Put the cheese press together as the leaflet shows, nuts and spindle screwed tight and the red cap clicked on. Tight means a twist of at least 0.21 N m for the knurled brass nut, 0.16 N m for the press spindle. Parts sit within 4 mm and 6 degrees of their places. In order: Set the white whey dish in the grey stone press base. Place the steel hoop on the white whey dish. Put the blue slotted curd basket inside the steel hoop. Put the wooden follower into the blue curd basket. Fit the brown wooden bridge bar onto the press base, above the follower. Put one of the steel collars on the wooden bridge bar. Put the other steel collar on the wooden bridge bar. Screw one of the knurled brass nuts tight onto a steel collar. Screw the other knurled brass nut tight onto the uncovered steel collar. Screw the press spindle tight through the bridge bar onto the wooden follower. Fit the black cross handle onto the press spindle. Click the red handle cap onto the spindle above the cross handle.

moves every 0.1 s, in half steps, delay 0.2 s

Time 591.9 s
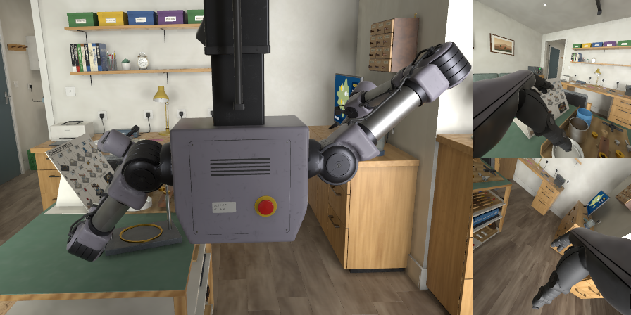C514 R596579594500600500499500600096t515488623i526605624m505606625r484606622l460602603e624508494 L392578611514559580579542455096t515512623i526395624m505394625r484394622l460398603e393623509

hold
R500498500 L500498500
R500492500e500492500 L500492500e500492500
R500482500e500482500 L500482500e500482500
R500474500e500474500 L500474500e500472500
R500466500e500466500 L500466500e500466500
R500460500e500460500 L500460500e500460500
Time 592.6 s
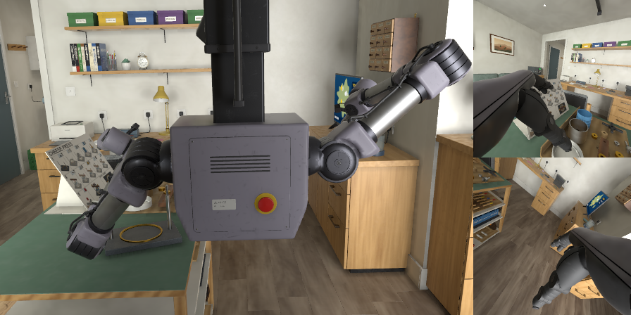C514 R596577594500600500499500600096t515488623i526605624m505606625r484606622l460602603e623506494 L392575611514559580579542455096t515512623i526395624m505394625r484394622l460398603e392621510

R501450502e497450499 L500450500e500454504
R500444500e492444497 L500444500e500452509
R500448500e495448498 L500450500e501454506
R500458500e500456500 L500458500e500458500
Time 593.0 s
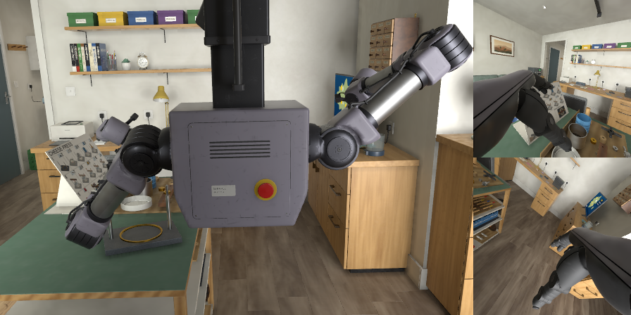C514 R596566594500600500499500600096t515488623i526605624m505606625r484606622l460602603e622495494 L392564611514559580579542455096t515512623i526395624m505394625r484394622l460398603e392611511

R500462500e501460502 L500460500e501458497
R500458500e500458500 L500458500e500458500
R500454500e497456499 L500456500e501458502
R500456500e500456500 L500458500e500458500
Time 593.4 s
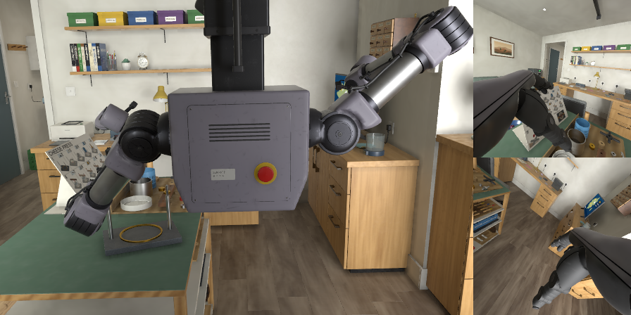C514 R596557594500600500499500600096t515488623i526605624m505606625r484606622l460602603e622486494 L392556611514559580579542455096t515512623i526395624m505394625r484394622l460398603e392602511

R500456500e500456500 L500456500e500456500
R500458500e501456502 L500456500e500456500
R500460500e503460501 L500458500e500458500
R500460500e503460501 L500460500e501458497
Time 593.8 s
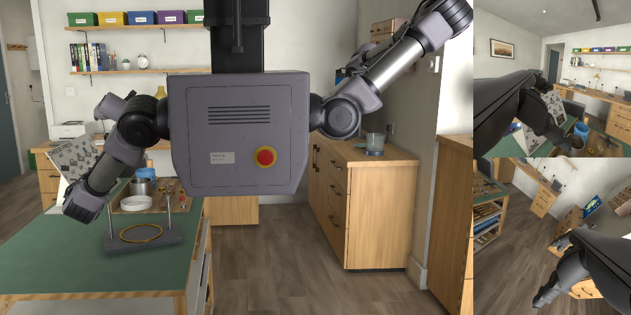C514 R596549594500600500499500600096t515488623i526605624m505606625r484606622l460602603e622479494 L392548611514559580579542455096t515512623i526395624m505394625r484394622l460398603e392595511

R500456500e500456500 L500456500e500456500
R500456500e500456500 L500456500e500456500
R500458500e500458500 L500458500e500458500
R500460500e500458500 L500460500e501458497
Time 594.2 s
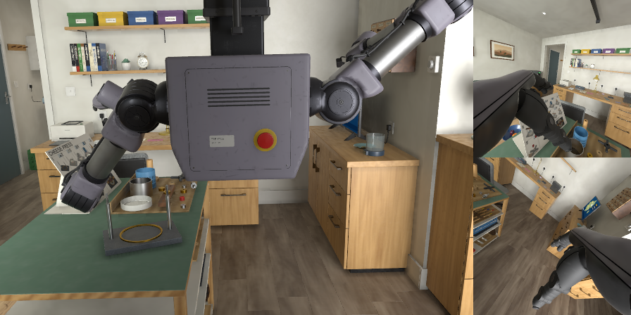C514 R596541594500600500499500600096t515488623i526605624m505606625r484606622l460602603e622470494 L392539611514559580579542455096t515512623i526395624m505394625r484394622l460398603e392587511

R500456500e500456500 L500456500e500458500
R500456500e500456500 L500456500e500456500
R500454500e500456500 L500456500e500456500
R500458500e500456500 L500458500e500458500
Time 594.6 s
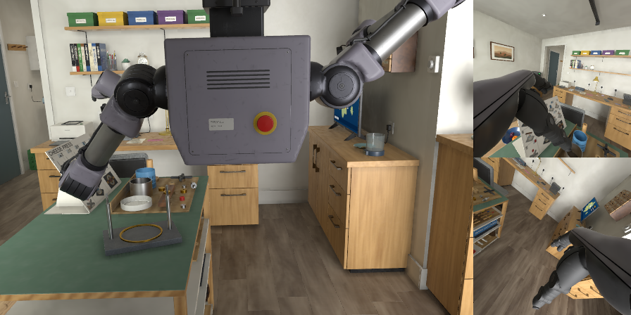C514 R596532594500600500499500600096t515488623i526605624m505606625r484606622l460602603e622462494 L392530611514559580579542455096t515512623i526395624m505394625r484394622l460398603e392578511

R500454500e500454500 L500454500e501456502
R500456500e500456500 L500456500e500456500
R500458500e503458501 L500458500e499458498
R500460500e503458501 L500458500e499458498
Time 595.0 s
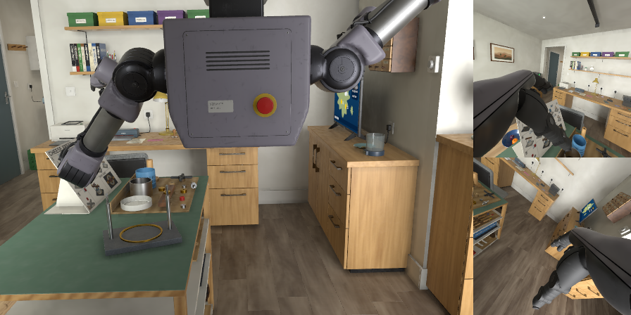C514 R596523594500600500499500600096t515488623i526605624m505606625r484606622l460602603e622453494 L392521611514559580579542455096t515512623i526395624m505394625r484394622l460398603e392569511

R500454500e500454500 L500454500e500454500
R500456500e500456500 L500458500e500456500
R500456500e500458500 L500458500e500458500
R500458500e501458502 L500458500e500458500
